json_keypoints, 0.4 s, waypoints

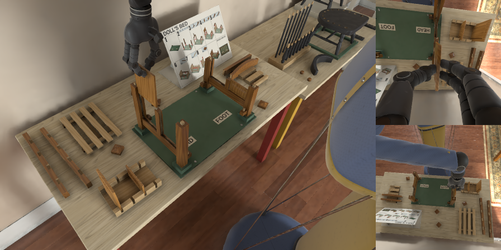R 734 -48 1150, 4 8 -100, 37 92 8, 2, tips 0 -14 176, 15 10 177, -15 11 178. Base. Camera 317 528 1694, 26 -59 -77, -91 -42 2
{"arm": {"points": [730.0, -57.0, 1269.4, 730.3, -57.9, 1148.9, 738.4, -37.7, 1150.7], "thumb": [0.0, -13.8, 176.1], "index": [15.2, 10.4, 177.3], "middle": [-15.2, 10.6, 177.8]}, "base": [0.0, 0.0, 0.000]}

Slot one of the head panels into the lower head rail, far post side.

{"arm": {"points": [730.1, -57.3, 1259.6, 730.8, -57.3, 1139.2, 738.2, -38.8, 1140.9], "thumb": [0.0, 7.3, 166.0], "index": [15.2, -6.8, 169.1], "middle": [-15.2, -7.3, 169.4]}}
